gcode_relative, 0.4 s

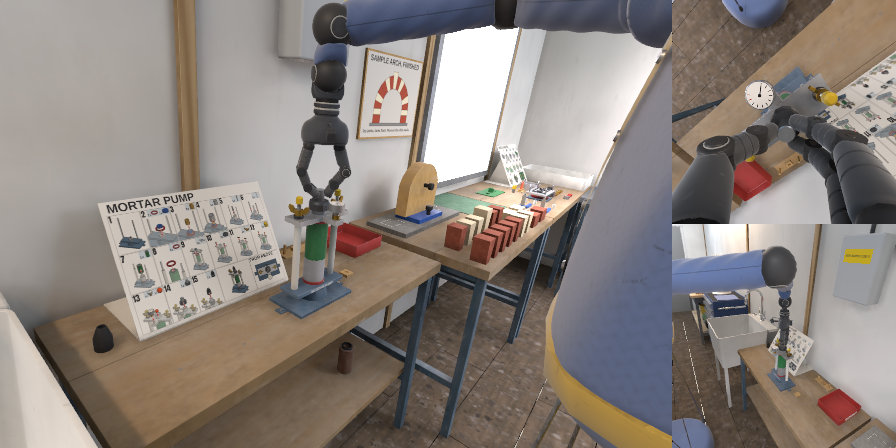R 748 -279 302, 1 -3 -100, 67 74 -2, 11, tips 0 -18 176, 15 16 177, -15 16 178. Base. Camera 149 402 528, 59 -74 -33, -76 -65 9

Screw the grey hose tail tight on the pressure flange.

G91 G1 X0.2 Y2.6 Z-1.3 A0.3 B-1.2 C-41.5 S0.0
